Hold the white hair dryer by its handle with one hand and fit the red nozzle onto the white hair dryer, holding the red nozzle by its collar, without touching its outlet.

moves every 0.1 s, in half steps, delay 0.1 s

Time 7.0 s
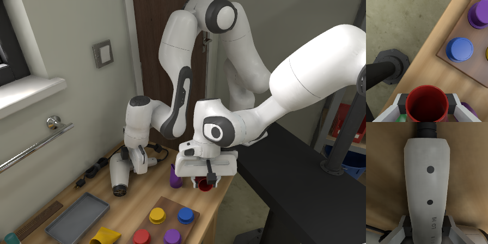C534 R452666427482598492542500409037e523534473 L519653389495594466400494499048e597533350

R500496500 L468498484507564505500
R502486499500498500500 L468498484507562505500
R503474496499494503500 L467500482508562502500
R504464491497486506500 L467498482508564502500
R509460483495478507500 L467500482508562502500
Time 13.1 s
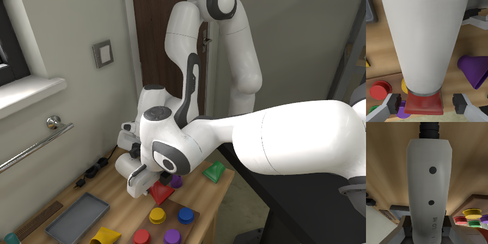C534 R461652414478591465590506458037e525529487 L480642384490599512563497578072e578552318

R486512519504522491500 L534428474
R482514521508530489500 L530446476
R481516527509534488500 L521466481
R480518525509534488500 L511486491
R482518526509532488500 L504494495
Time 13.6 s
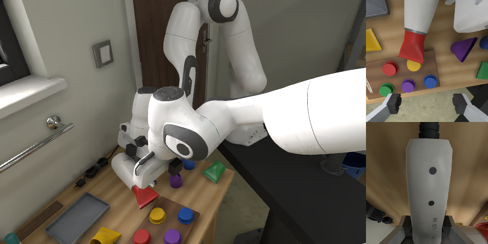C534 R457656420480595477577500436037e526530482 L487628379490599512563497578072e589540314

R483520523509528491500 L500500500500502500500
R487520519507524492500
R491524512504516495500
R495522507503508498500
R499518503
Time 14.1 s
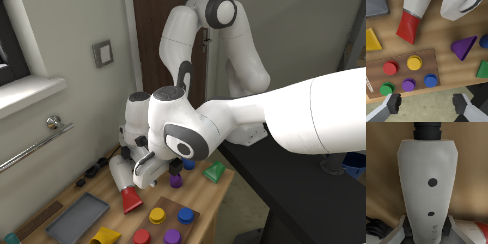C534 R453663425484598487561500421037e524532477 L487627379490599512563497577072e589540314

R501514502
R501510502
hold
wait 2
R498502501503502501527
hold
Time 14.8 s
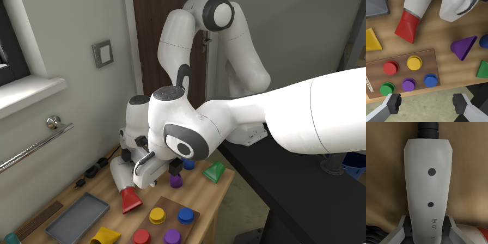C534 R453666425484598487561499420037e522534476 L487627379490599512563497577072e589540314

R500502500
hold
hold
hold
hold
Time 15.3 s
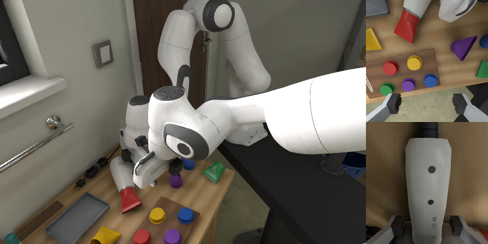C534 R453666425484598488560500420064e522534476 L487627379490599512563497577072e589540314

hold
R501494502
R504486503
R507468505
R511446508
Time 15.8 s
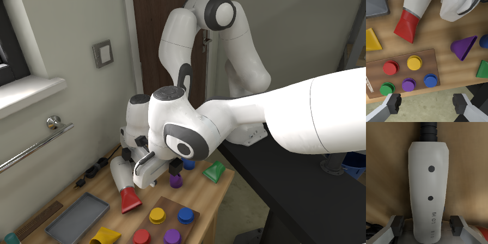C534 R454664425484598488560500420064e523533476 L487627379490599512563497577072e589540314

R510424510
R512412509
R511420508
R507438505
R504464503 L500500500
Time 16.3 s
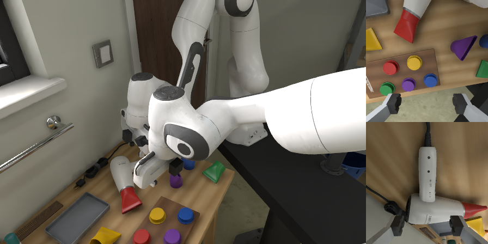C534 R457644428483598488560500420064e538523482 L487627379490599512563497577072e589540314

R501482502
hold
hold
hold
hold
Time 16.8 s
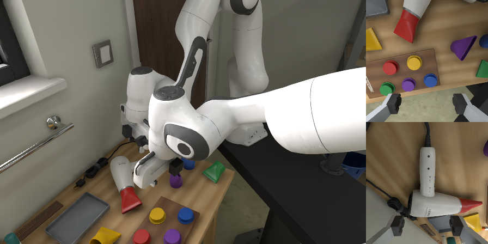C534 R457640428484598488560500420064e542521483 L487627379490599512563497577072e589539314

hold
hold
hold
hold
hold
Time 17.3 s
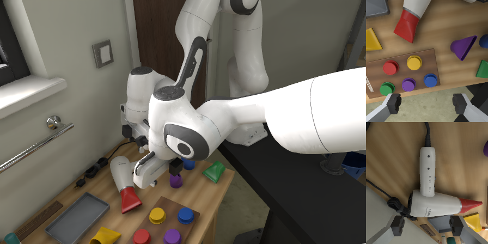C534 R457641428484598488560500420064e542521483 L487627379490599512563497577072e589539314

done
